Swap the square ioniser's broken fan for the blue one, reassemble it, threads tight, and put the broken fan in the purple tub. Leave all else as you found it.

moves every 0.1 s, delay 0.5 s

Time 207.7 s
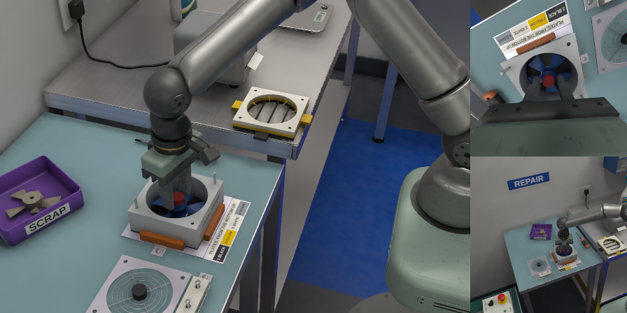C541 R477686438500600500437500423022e550593479

R500500500500554500500
R500500500500554500500e503495487
R500500500500555500500
R500500500500555500500
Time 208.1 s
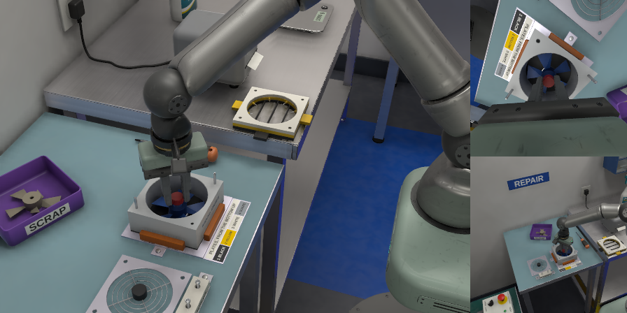C541 R477686438500600500402500481022e551590473

R500500500500554500500
R500500500500554500500
R500500500500554500500
R500500500500555500500
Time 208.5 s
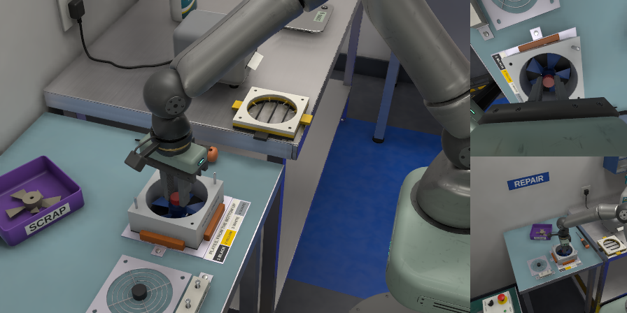C541 R477686438500600500427500568022e553586464

R500500500500555500500
R500500500500554500500
R500500500500554500500
R500500500500555500500
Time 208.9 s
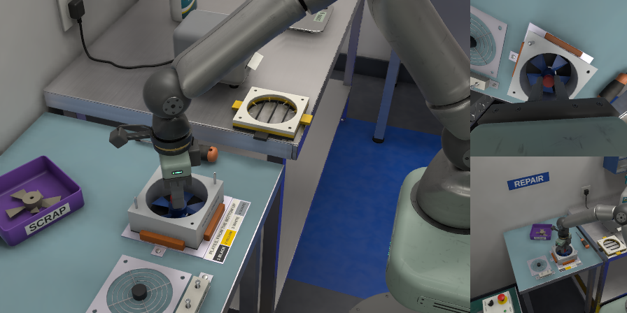C541 R477686438500600500501500600022e554584457

R500500500500555500500
R500500500500555500500e501499490
R500500500500554500500
R500500500500554500500
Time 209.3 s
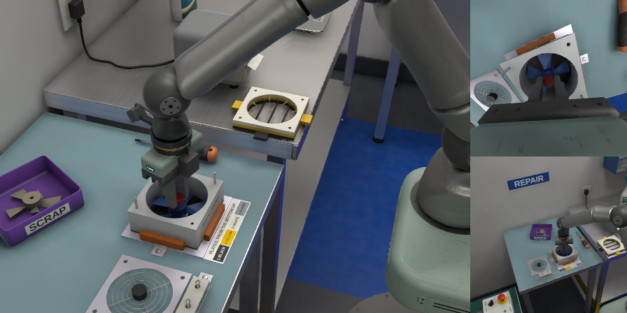C541 R477686438500600500567500574022e555583452

R500500500500554500500
R500500500500551500500
R500500500500532500500
hold
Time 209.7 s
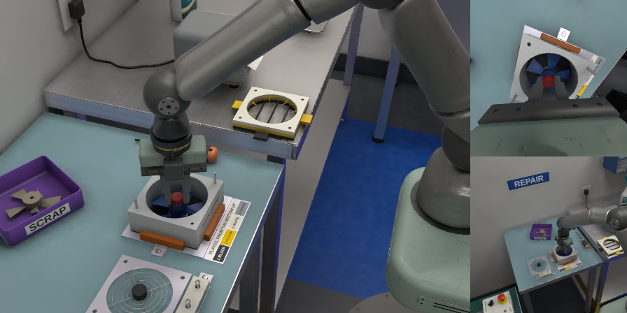C541 R477686438500600500599500489022e555583445

hold
hold
R500500500500477500513
R500500500500454500500
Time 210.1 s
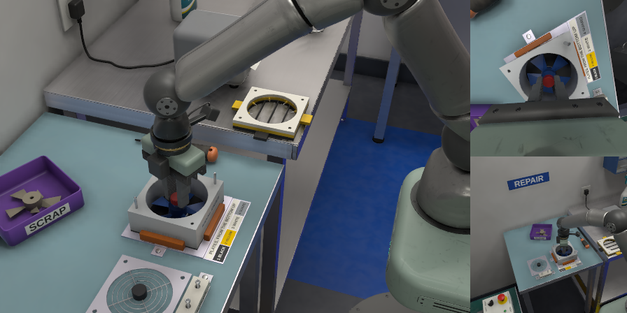C541 R477686438500600500569500427022e556583441

R500500500500446500500
R500500500500446500500
R500500500500446500500
R500500500500446500500
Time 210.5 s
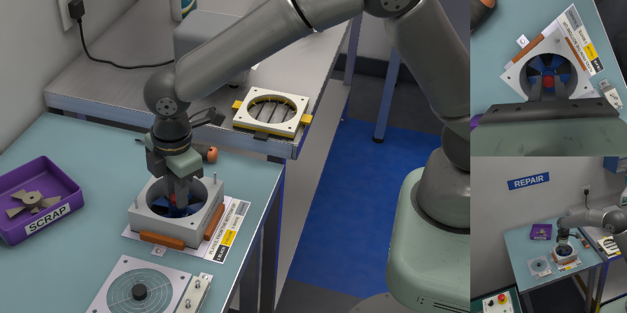C541 R477686438500600500561500421022e556583440

R500500500500446500500e498502516
R500500500500446500500
R500500501500446500500
R500500500500445500500
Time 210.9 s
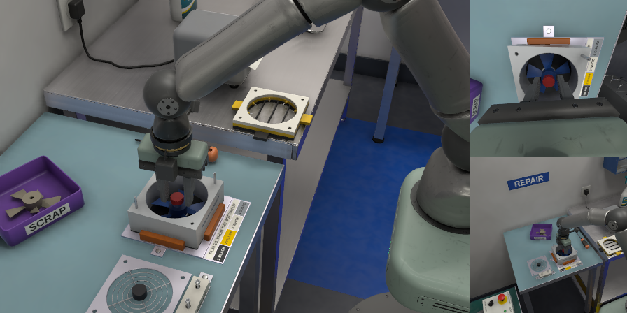C541 R477686438500600500600500495035e555583447

R500500500500446500500
R500500500500446500500
R500501500500446500500
R500501500500446500500
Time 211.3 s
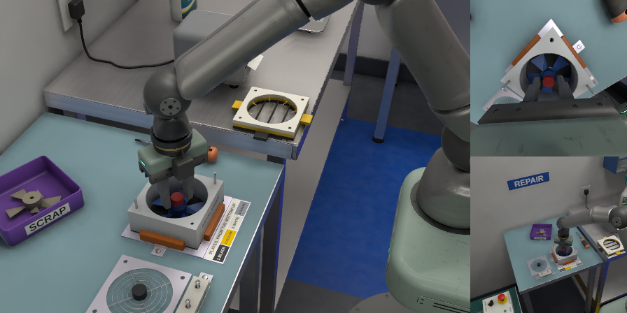C541 R477686438500600500578500563035e555583452

R500500500500446500500e497505518
R500500500500445500500
R500500500500446500500
R500500500500446500500
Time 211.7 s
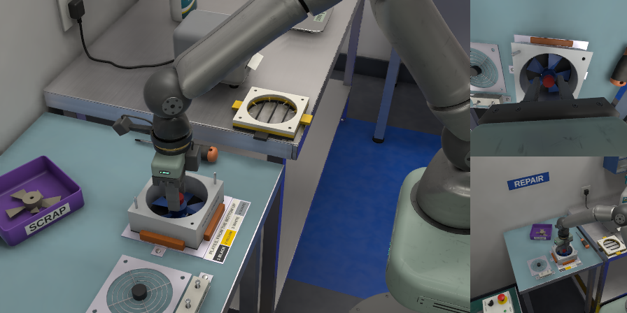C541 R477686438500600500506500600035e554584458

R500500500500446500500
R500500500500446500500
R500500500500446500500
R500500500500449500500e496510518
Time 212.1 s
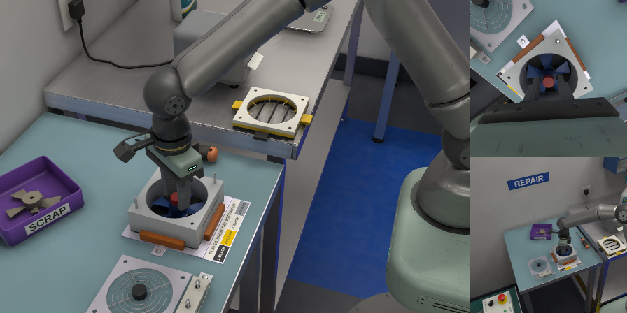C541 R477686438500600500423500564035e553587467

R500500500500468500500
R500500500500492500465
R500500500500520500500
R500501500500543500500
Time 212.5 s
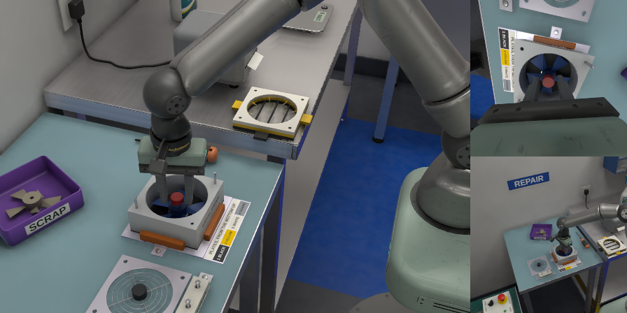C541 R477686438500600500401500486035e551590474

R500501500500553500500
R500501500500555500500
R500501500501555500500
R500501500501554500500
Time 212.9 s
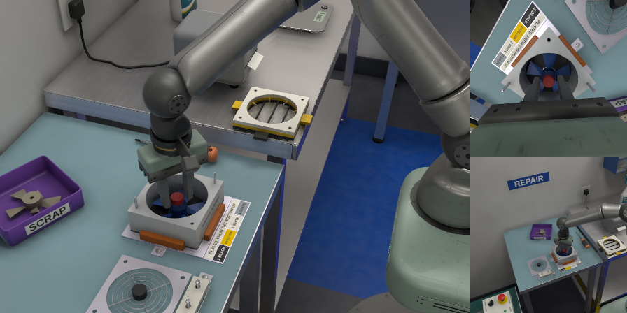C541 R477686438500600500413500451030e551592477

R500501500500554500500
R500501500500555500500e502495487
R500501500500555500500
R500501500500554500500
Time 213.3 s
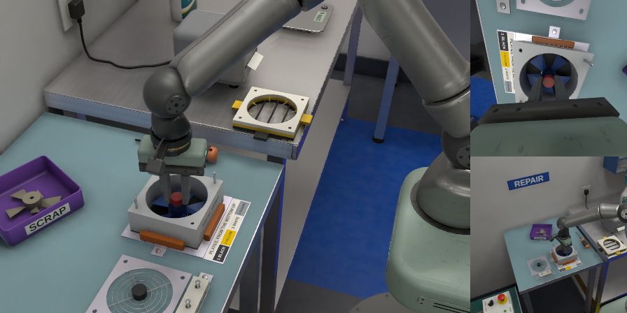C541 R477686438500600500403500522022e552588469

R500501500500554500500
R500500500500555500500
R500501500500555500500
R500501500500555500500
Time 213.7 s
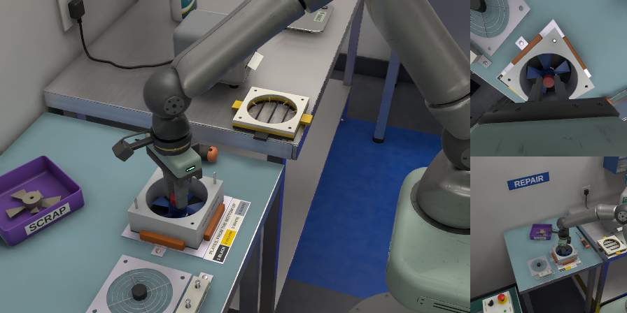C541 R477686438500600500451500587022e553585462

R500500500500555500500
R500500500500556500500
R500500500500557500500
R500500500500557500500e501500490
